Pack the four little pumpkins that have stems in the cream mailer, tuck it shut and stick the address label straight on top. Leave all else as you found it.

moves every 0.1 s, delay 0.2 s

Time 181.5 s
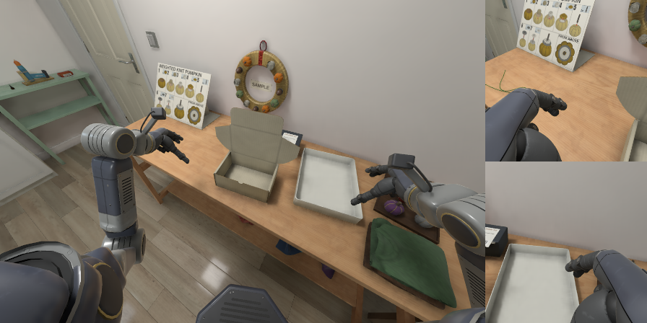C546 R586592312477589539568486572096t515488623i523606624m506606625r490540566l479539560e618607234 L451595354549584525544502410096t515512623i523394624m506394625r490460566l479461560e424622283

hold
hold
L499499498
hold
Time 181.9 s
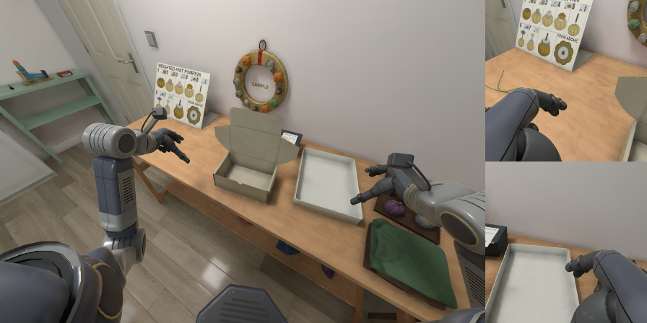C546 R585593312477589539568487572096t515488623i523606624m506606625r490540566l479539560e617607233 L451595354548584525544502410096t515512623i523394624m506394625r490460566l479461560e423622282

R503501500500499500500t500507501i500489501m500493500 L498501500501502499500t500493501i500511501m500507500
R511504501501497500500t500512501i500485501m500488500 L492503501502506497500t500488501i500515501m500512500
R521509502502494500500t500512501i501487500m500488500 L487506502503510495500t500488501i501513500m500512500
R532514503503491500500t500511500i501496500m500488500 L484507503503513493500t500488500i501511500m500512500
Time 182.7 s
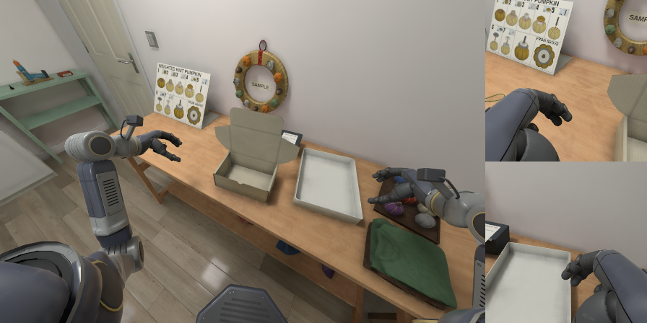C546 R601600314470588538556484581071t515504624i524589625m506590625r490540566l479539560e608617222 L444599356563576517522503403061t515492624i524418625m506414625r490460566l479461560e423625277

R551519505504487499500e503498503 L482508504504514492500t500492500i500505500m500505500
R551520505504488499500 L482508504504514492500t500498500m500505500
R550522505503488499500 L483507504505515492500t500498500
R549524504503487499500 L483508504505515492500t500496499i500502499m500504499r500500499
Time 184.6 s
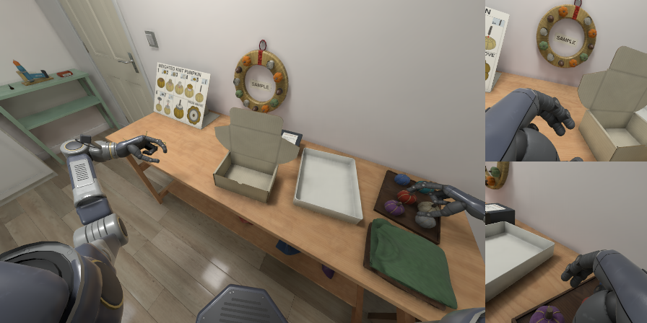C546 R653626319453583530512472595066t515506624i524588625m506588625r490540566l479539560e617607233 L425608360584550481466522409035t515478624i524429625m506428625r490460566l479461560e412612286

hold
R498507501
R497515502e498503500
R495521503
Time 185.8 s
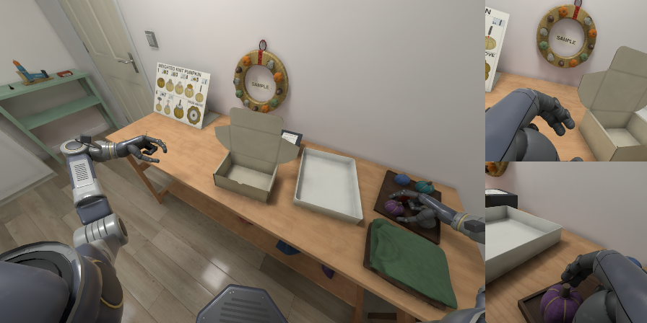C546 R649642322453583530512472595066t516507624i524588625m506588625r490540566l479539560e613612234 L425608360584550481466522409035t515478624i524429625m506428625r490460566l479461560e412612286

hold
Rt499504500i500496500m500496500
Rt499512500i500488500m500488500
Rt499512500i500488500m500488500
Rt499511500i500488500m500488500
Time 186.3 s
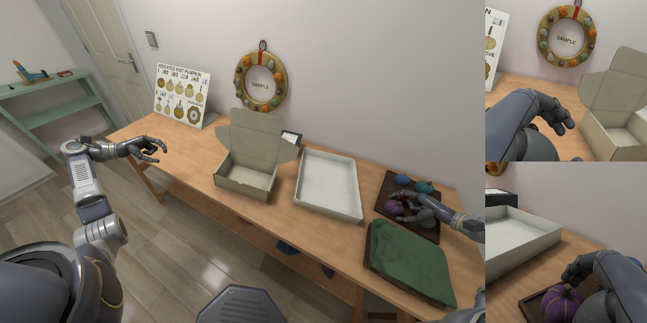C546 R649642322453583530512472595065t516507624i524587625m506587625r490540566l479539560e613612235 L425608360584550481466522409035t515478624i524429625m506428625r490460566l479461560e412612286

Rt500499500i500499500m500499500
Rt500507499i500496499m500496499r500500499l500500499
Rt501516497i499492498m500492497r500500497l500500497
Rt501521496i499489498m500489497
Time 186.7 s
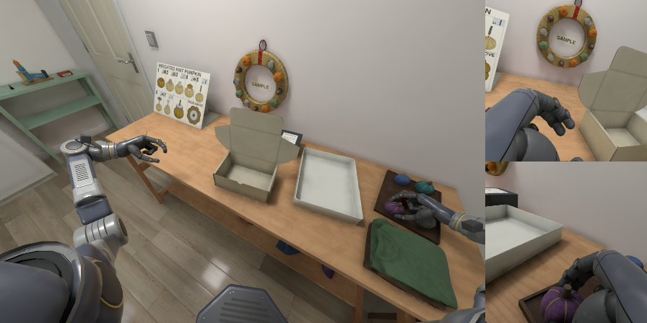C546 R649643322453583530512472595042t515518625i524574626m506575626r490540566l479539560e613613234 L425608360584550481466522409035t515478624i524429625m506428625r490460566l479461560e412612286

Rt501518496i499491499m500490498r500500497l501500497
Rt501514497i500492499m500491499r500500497l501501498
Rt501512497i500492499l501501498
Rt500509498r500500497l500500498
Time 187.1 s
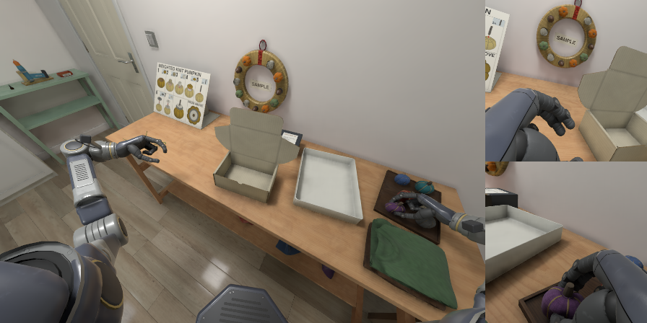C546 R649643322453583530512472595024t516530623i523568624m506569624r490540563l479539557e613613234 L425608360584550481466522409035t515478624i524429625m506428625r490460566l479461560e412612286

Rt500505499i500495500l500500498
R500498499t500502500i500498500m500497500r500501497l500500498
R501491499500499500500t500501500l500501498
R501482498500498500500t500501500r500502499l500501499
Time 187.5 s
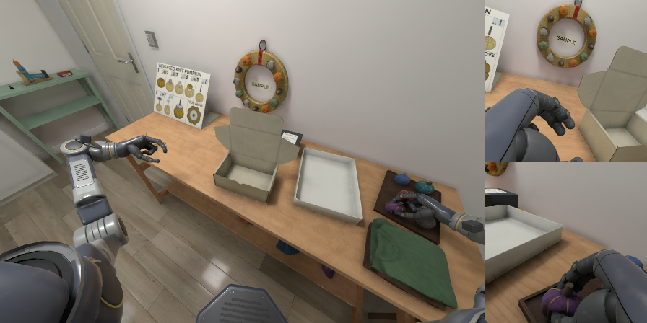C546 R649643322453583530512472595020t516531623i524565625m506566624r490540560l479540554e613613234 L425608360584550481466522409035t515478624i524429625m506428625r490460566l479461560e412612286

R501472498501497499500t500502500r500501501l500500501
R497465498501496499500t500502500i500498500m500498500r500500503l500499503e510488498
R482469501501494499500i500499500r500500503
R465478505501493499500r500499503l501499503
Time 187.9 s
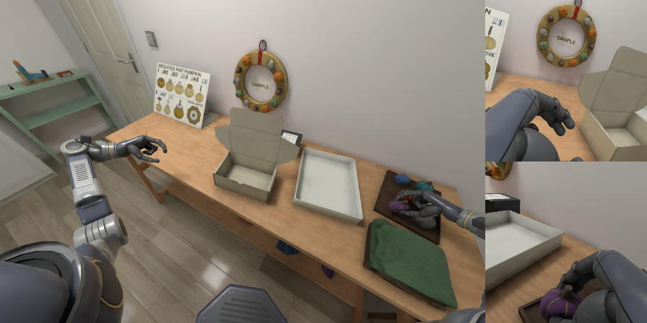C546 R649636322453583529509472595026t515525624i524566625m507567625r490542558l478541552e614610234 L425608360584550481466522409035t515478624i524429625m506428625r490460566l479461560e412612286

R454486508501493499500t500504499r500500503
R449491509501492498500l501500502e488514496
R448494509501492498500r500500502e488513497
R448494508501493499500l500500501e488512500
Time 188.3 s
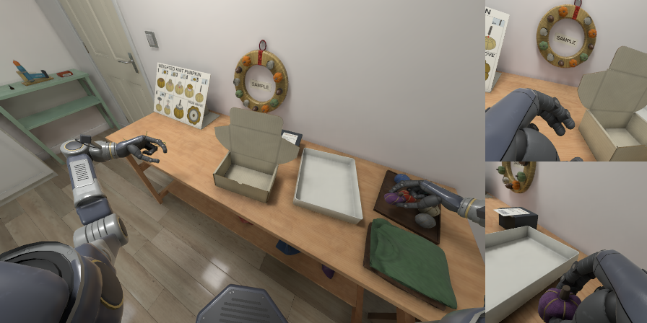C546 R637626324452584526499470596028t515524625i524566626m507567626r490541562l479539556e613612233 L425608360584550481466522409035t515478624i524429625m506428625r490460566l479461560e412612286

R448493508501493499500t500504500e488511502
R447493508501492499500l500500501e490510504
R447494507501492499500r500500501e491509505
R447494505501492499500e491508505
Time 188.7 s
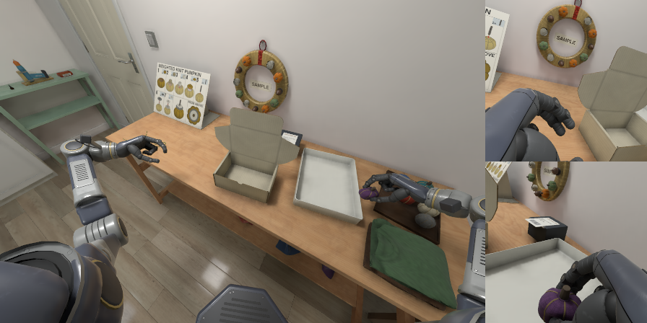C546 R614623328452585521488469594029t515523625i524566626m507567626r490541564l479540558e608618232 L425608360584550481466522409035t515478624i524429625m506428625r490460566l479461560e412612286

R448494504501492498500e492506507
R448494504501492498500e493505508
R447494504501492498500e495504510
R447495504501492499500e496503512
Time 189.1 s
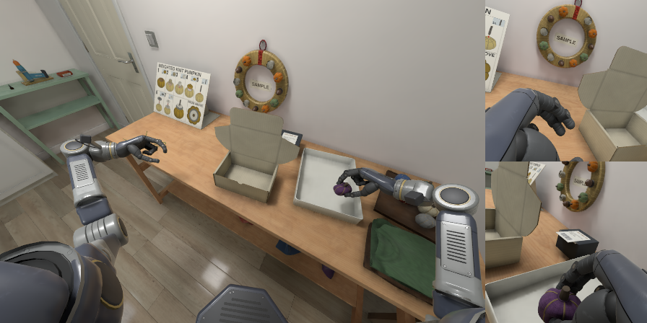C546 R591621331452586516475469592029t515523625i524566626m507567626r490541565l479540558e604621234 L425608360584550481466522409035t515478624i524429625m506428625r490460566l479461560e412612286

R448495506501492499500e497501515
R448496508501492498500e498499519
R448496510501492498500e499497523
R449497512501493499500e499495526
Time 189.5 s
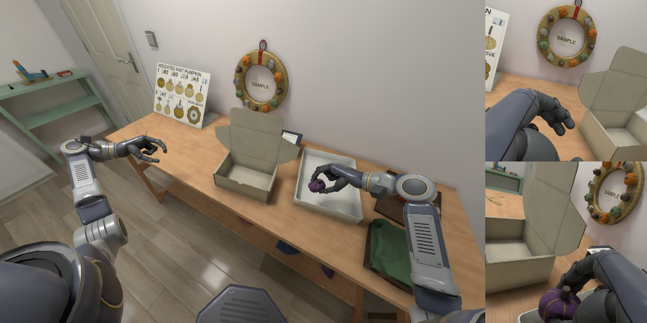C546 R568619333453587511464469588029t515523625i524566626m507567626r490541565l479540558e602622239 L425608360584550481466522409035t515478624i524429625m506428625r490460566l479461560e412612286

R450497513501494499500e498493529
R450498514501494499500e497492532
R450498516502494499500e495490535
R450499517502494499500
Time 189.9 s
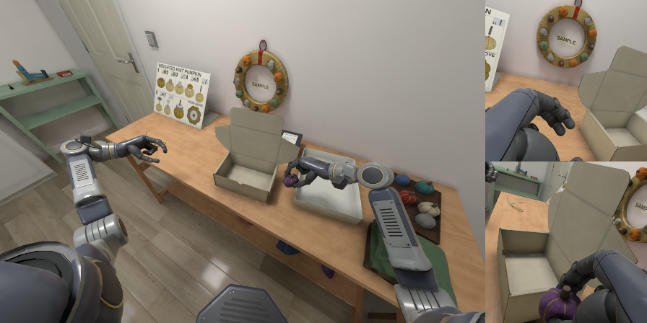C546 R545618338454589507453469583029t515523625i524566626m507567626r490541565l479540558e602620250 L425608360584550481466522409035t515478624i524429625m506428625r490460566l479461560e412612286

R450499517501494499500
R452501516501494499500
R460512513501495499500
R470524510501497500500e485501513
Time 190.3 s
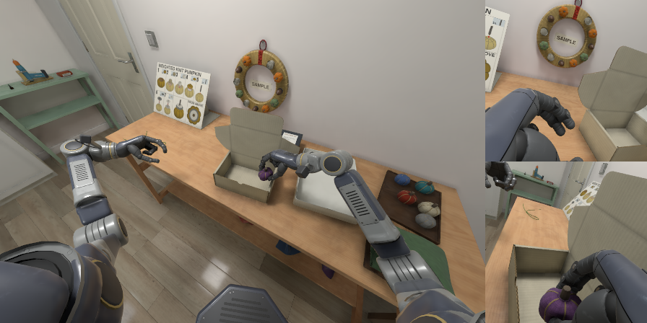C546 R523617346455589504445469577029t515523625i524566626m507567626r490541565l479540558e598615266 L425608360584550481466522409035t515478624i524429625m506428625r490460566l479461560e412612286

R484535505501498500500
R496540501
R501536499
R502530499
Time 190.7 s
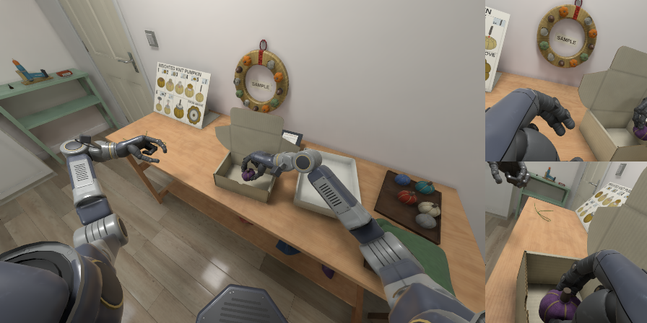C546 R509627351456590501440470574029t515523625i524566626m507567626r490541565l479540558e592615273 L425608360585550481466522409035t515478624i524429625m506428625r490460566l479461560e413612286

R501523499
R501517499
R501509499
hold
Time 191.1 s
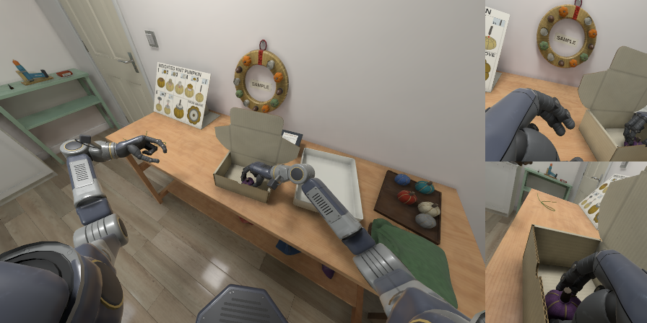C546 R509641351456590502440469573029t515523625i524566626m507567626r490541565l479540558e589621268 L425608360584550481466522409035t515478624i524429625m506428625r490460566l479461560e412612286

hold
hold
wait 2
R502499499
hold
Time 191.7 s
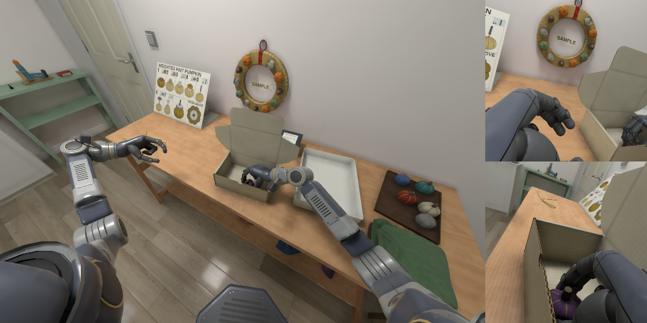C546 R509643351456590502440469574029t515523625i524566626m507567626r490541565l479540558e588621267 L425608360584550481466522409035t515478624i524429625m506428625r490460566l479461560e412612286

hold
hold
R501498499t500502499i499500500m500500499
Rt500494500i500509501m500508500r500500501l500499501
R501498499t500486499i500518500m500517499
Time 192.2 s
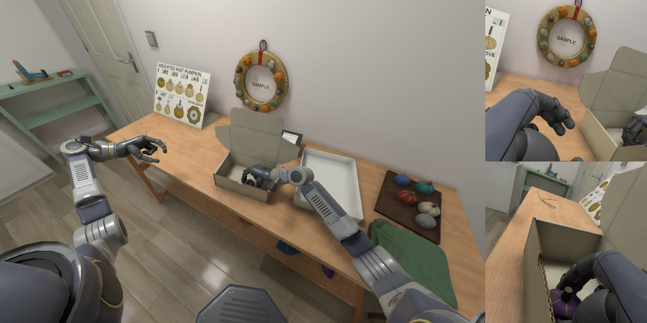C546 R509643351456590502440469574029t515523625i524566626m507567626r490541565l479540558e588621267 L425608360584550481466522409035t515478624i524429625m506428625r490460566l479461560e412612286

R500498499t500485499i500518499m499517499
R500497499t500488499i500513499m499513499
R501495499t500494500i500505500m500506500
R501490499t500498500m500502500e505495504
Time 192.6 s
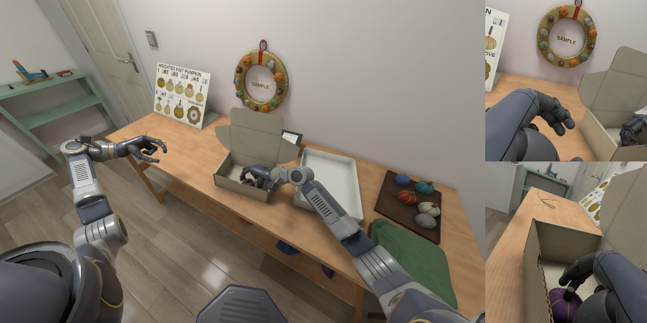C546 R509643351456590502440469574057t515511625i524582626m507583625r490541566l479539559e588621267 L425608360584550481466522409035t515478624i524429625m506428625r490460566l479461560e412612286

R501483499
R501475498
R501469498
R504462497500502501500
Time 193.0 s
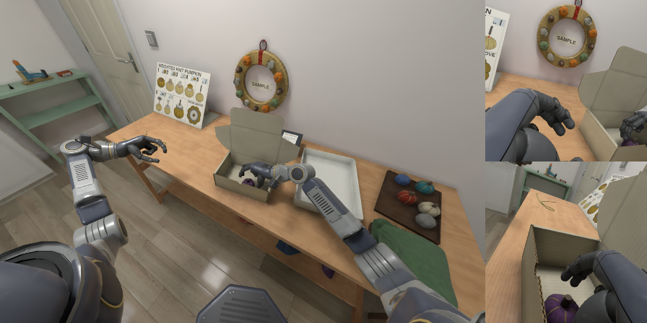C546 R509638351456590502440469574068t515505624i524587626m506588625r490541566l479539559e590619269 L425608360585550481466522409035t515478624i524429625m506428625r490460566l479461560e412612286

R512458496500504501500
R528469490500508503500e515498487
R544483485500513505500e515511466
R551493481500516506500e509520454
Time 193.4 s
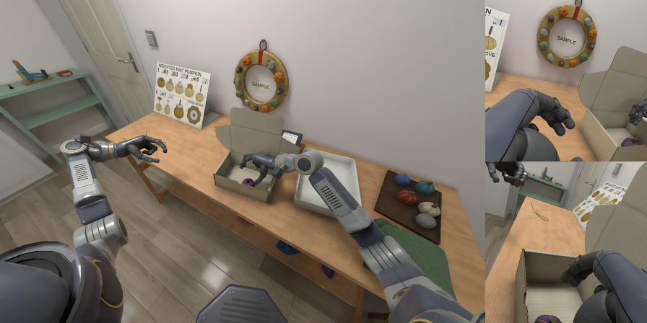C546 R512623350456590503442469575068t515505624i524587626m506588625r490541566l479539559e593615272 L425608360585550481466522409035t515478624i524429625m506428625r490460566l479461560e412612286

R552496481500517507500
R552497482499517506500
R552497482499517506500
R553499483499517506500
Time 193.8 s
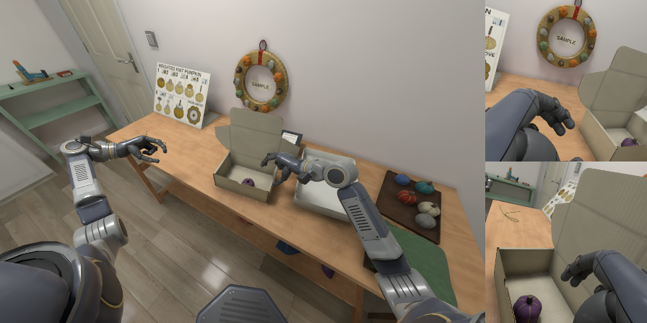C546 R531618344450585514464464586068t515505624i524587626m506588625r490541566l479539559e596623254 L425608360584550481466522409035t515478624i524429625m506428625r490460566l479461560e412612286

R553499484500517506500e482513466
R553500486500517506500
R553501487499517506500
R553501489499517506500
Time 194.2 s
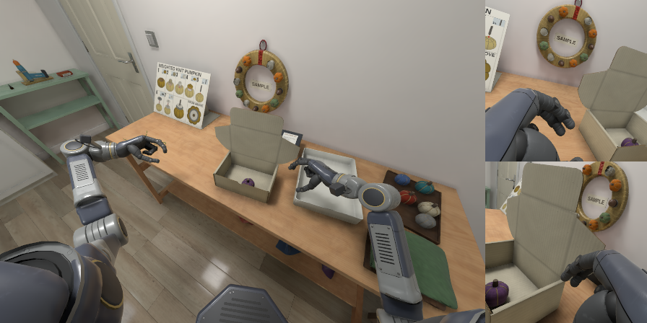C546 R554617337448581528491462592068t515505624i524587626m506588625r490541566l479539559e589631236 L425608360585550481466522409035t515478624i524429625m506428625r490460566l479461560e412612286

R553502491499517506500
R553503493500517506500e493502491
R552504494500517506500
R551504496499517506500
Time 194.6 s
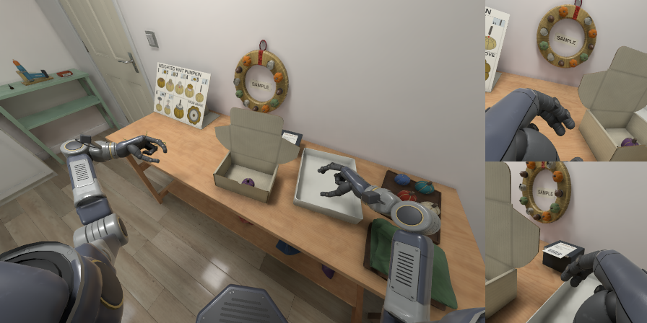C546 R577617333449576540518464591068t515505624i524587626m506588625r490541566l479539559e581634229 L425608360584550481466522409035t515478624i524429625m506428625r490460566l479461560e412612286

R551505498499517506500
R551505500500518506500
R551506500500518506500e508497499
R550506501500517506500e512495499
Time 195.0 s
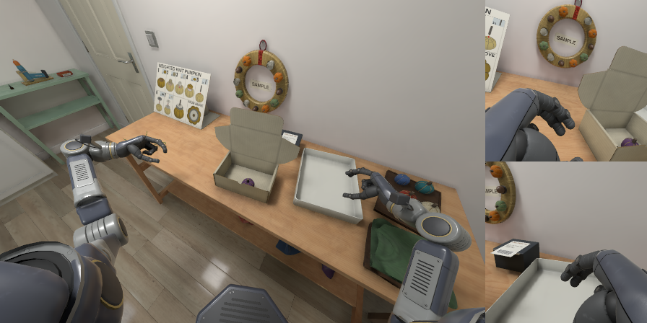C546 R600619332454572552544467583068t515505624i524587626m506588625r490541566l479539559e580634227 L425608360584550481466522409035t515478624i524429625m506428625r490460566l479461560e412612286

R551506500500518506500e513495501
R551506501499518506500
R550506501499517505500
R550505501500517505500
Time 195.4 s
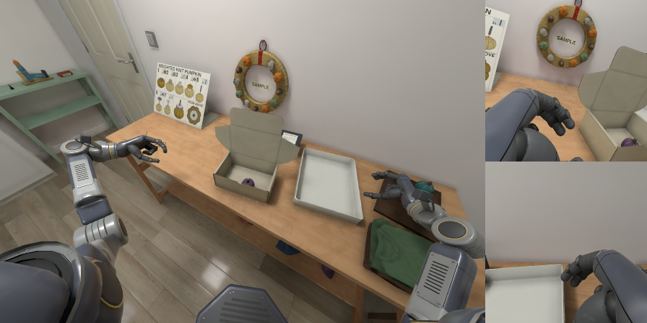C546 R623621333463568564568473568068t515505624i524587626m506588625r490541566l479539559e585632227 L425608360584550481466522409035t515478624i524429625m506428625r490460566l479461560e412612286

R551505500500518506500
R551505500500518506500
R551505500500518506500e519489509
R551505501499518506500e520487510
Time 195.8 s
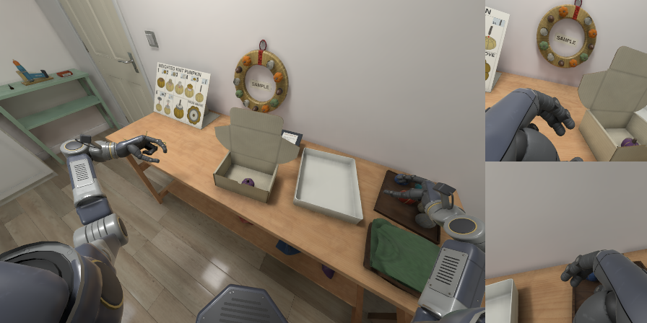C546 R645624334474566571585481549068t515505624i524587626m506588625r490541566l479539559e591629229 L425608360584550481466522409035t515478624i524429625m506428625r490460566l479461560e412612286

R550504501499518506500e520486514
R550504501500518506500e519486517
R550504500500518506500e519484518
R545504500499516505500
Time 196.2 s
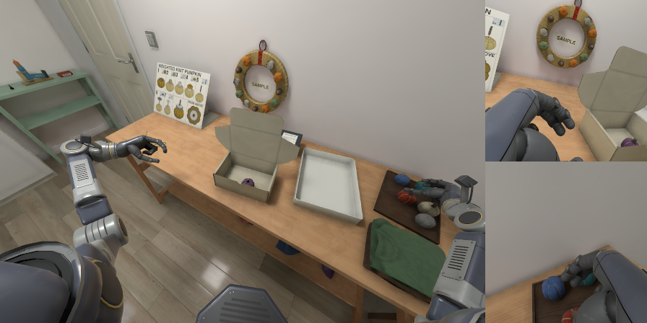C546 R668626335487564576596490525068t515505624i524587626m506588625r490541566l479539559e600624234 L425608360584550481466522409035t515478624i524429625m506428625r490460566l479461560e412612286

R539504501499514504500
R528503501500510503500
R517501500500506502500
R508500499
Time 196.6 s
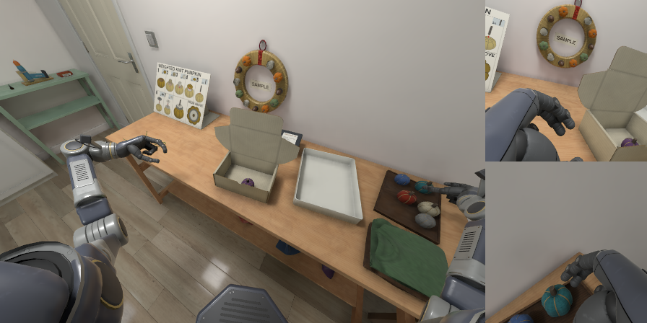C546 R689628335500564577600498501068t515505624i524587626m506588625r490541566l479539559e608617242 L425608360584550481466522409035t515478624i524429625m506428625r490460566l479461560e412612286

hold
R499499499500501500500
hold
hold
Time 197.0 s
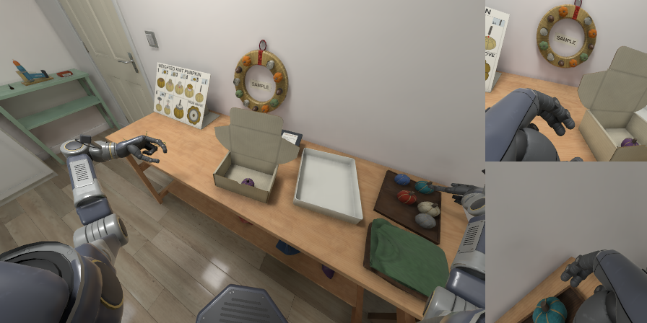C546 R694629335503564577600500496068t515505624i524587626m506588625r490541566l479539559e610615244 L425608360584550481466522409035t515478624i524429625m506428625r490460566l479461560e412612286

hold
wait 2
R499500499
hold
hold
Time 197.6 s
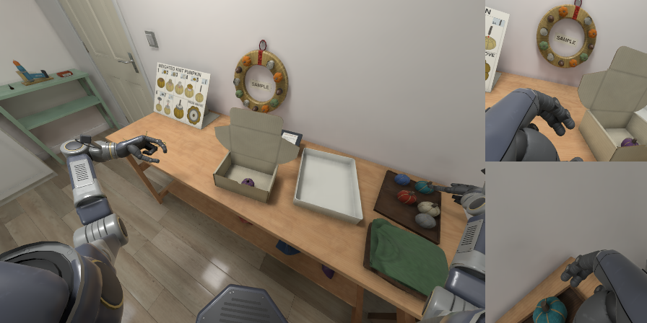C546 R693629335504564577600500495068t515505624i524587626m506588625r490541566l479539559e609615244 L425608360584550481466522409035t515478624i524429625m506428625r490460566l479461560e412612286

hold
R501504503
R503510508
R504516512
R504519513
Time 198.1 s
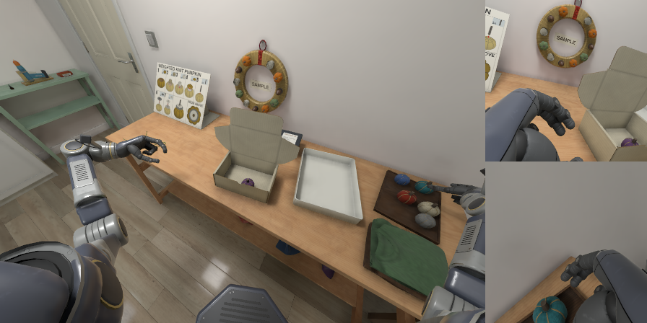C546 R694630336504564577600500495068t515505624i524587626m506588625r490541566l479539559e609615245 L425608360584550481466522409035t515478624i524429625m506428625r490460566l479461560e412612286

R502519513
R501516512
R501515510
R500512508
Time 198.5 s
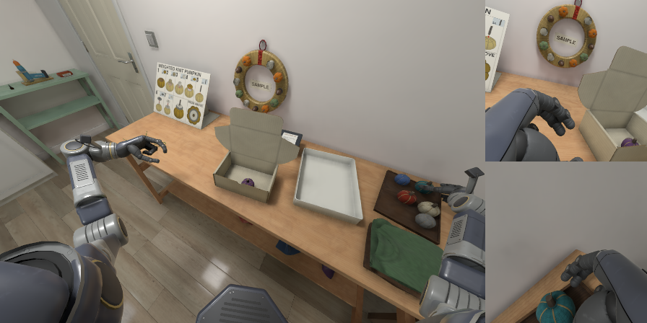C546 R695638342503564577600500495068t515505624i524587626m506588625r490541566l479539559e610613250 L425608360584550481466522409035t515478624i524429625m506428625r490460566l479461560e412612286

R500507504
hold
hold
hold
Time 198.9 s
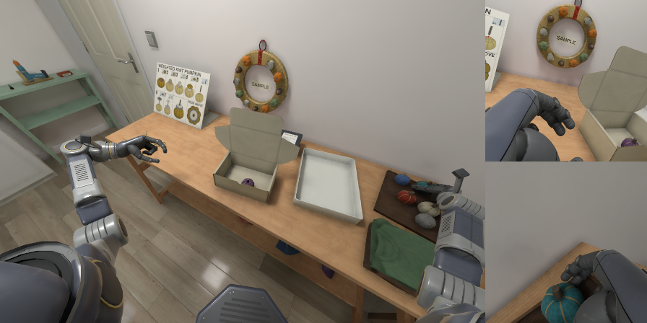C546 R696643346503564577600500495068t515505624i524587626m506588625r490541566l479539559e610611253 L425608360584550481466522409035t515478624i524429625m506428625r490460566l479461560e412612286

Rt500509500i500494499m500492500
Rt500513500i500490499m500488500
Rt500512500i500489500m500488500
Rt500510500i500488500m500488500
Rt501501500i500499500m500498500
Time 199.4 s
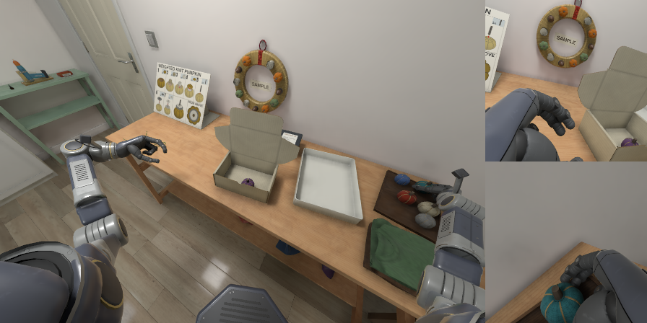C546 R696643346504564577600500495054t515512624i524582625m506582625r490541566l479539559e610611253 L425608360584550481466522409035t515478624i524429625m506428625r490460566l479461560e412612286

Rt501510498i499496499m500495498r500500498l500501499
Rt502519496i499492498m500491497r500500497l501500497
Rt501521495i499489498m500490497l501501497
Rt501516496i500491499m500491498r499500497
